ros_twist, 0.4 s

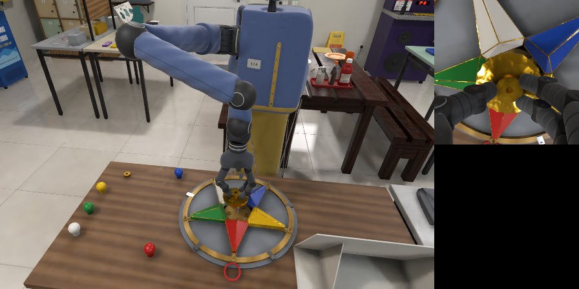R 755 -19 117, 8 1 -100, -29 96 -1, 25, tips 0 -23 177, 15 25 178, -15 23 178. Base. Camera 1482 84 830, -80 -19 -57, -24 97 1

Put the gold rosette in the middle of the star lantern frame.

twist: {linear: {x: 0.008, y: 0.031, z: -0.024}, angular: {x: -0.02, y: 0.15, z: 0.00}}
gripper: {position: 0.010}
thumb: {thumb_x: 0.000, thumb_y: 0.003, thumb_z: -0.003}
index: {index_x: 0.000, index_y: 0.000, index_z: 0.000}
middle: {middle_x: 0.000, middle_y: -0.002, middle_z: -0.001}
cmd_vel: {linear: {x: 0.000, y: 0.000}, angular: {z: 0.000}}
